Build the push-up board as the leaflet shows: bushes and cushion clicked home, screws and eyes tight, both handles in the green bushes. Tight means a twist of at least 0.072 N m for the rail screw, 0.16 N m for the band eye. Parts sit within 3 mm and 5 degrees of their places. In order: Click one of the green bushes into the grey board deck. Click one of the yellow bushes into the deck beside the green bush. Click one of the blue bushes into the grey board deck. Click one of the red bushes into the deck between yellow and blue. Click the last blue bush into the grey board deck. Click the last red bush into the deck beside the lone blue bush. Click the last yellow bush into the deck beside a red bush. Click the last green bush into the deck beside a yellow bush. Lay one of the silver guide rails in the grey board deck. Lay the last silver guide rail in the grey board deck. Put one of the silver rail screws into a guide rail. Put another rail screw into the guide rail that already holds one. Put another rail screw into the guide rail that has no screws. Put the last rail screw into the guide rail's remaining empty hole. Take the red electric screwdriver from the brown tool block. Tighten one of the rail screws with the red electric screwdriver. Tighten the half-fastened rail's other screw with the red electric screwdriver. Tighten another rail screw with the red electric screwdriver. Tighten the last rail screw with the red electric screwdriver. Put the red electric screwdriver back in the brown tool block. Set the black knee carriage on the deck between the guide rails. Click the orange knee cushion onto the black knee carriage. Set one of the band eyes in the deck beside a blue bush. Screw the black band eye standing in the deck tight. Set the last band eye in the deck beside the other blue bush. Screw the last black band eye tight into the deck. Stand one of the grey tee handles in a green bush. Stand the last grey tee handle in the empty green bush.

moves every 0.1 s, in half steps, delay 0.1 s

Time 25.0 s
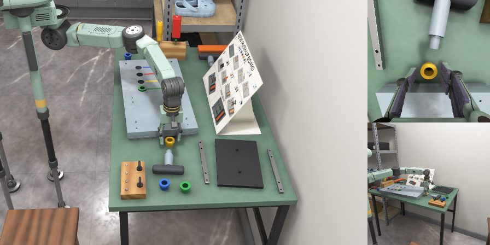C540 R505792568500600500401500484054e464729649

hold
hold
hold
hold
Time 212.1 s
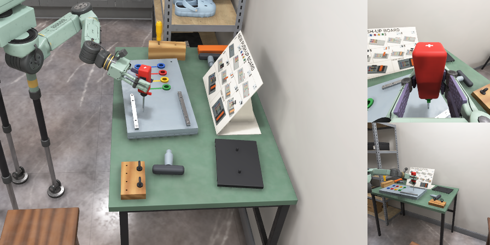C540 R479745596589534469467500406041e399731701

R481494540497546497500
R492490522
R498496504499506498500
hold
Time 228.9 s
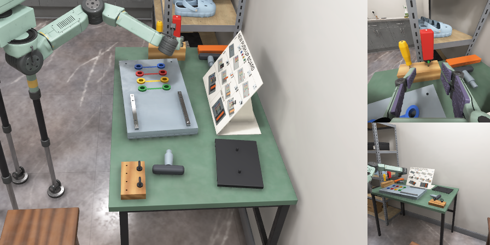C540 R505759702513541590599504484058e417715684

R482506382481526511500
R481508385482526510500
R482508382482528510500
R480508383481526508500
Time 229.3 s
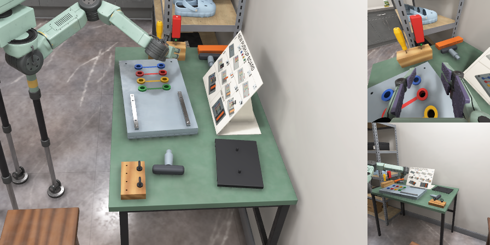C540 R501761678526553580593507465058e415712684

R480508381479526510500
R482508382481526511500
R482508382482528510500
R482508379481528508500
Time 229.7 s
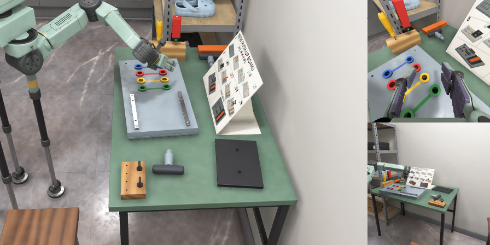C540 R497762654537565567584507447058e417712682

R480508381479528510500
R480508381481528511500
R479508379482528510500
R480508378482528510500
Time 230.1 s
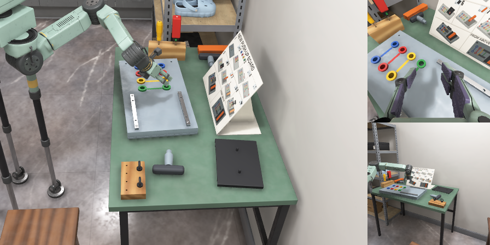C540 R493764630544575550572504431058e422714678

R480508383483526511500
R479508382487528516500
R479508382493528519500
R477506380496528519500
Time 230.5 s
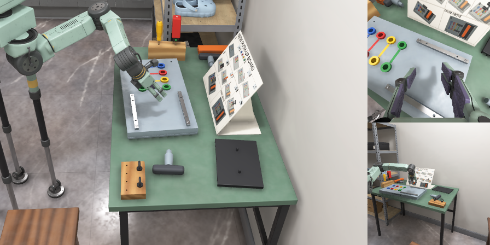C540 R489766606545583533557502418058e429716670

R479506382496528519500
R479506382496528519500
R478506385496526519500
R477508383494526518500e532518420
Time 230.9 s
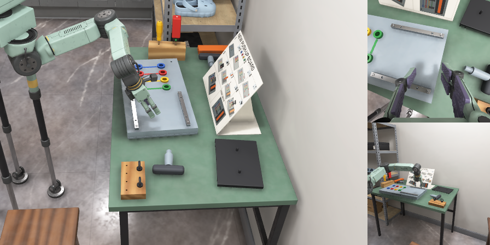C540 R484767581538590522539506408058e437717655

R477508383494528518500e530520415
R477508383496528519500e524518411
R479506382496528519500e519516408
R477508383496528519500
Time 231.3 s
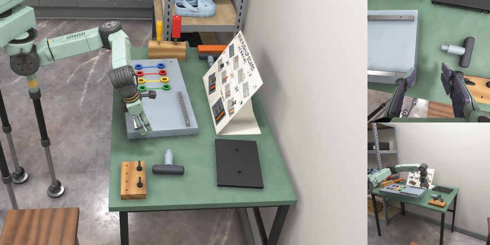C540 R479768557529595514520508402058e443720637

R478506385494528518500
R477506383494528518500
R476506382494528518500
R476506382494528518500
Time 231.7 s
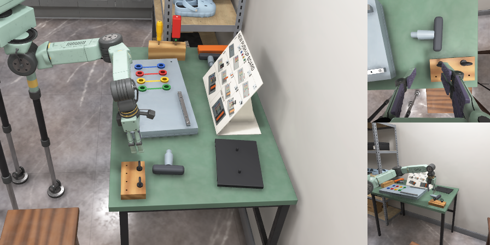C540 R475770533517598506499507400058e445723617

R478506385496526517500
R478506385496526517500
R479506392496526517500
R486504431496516511500
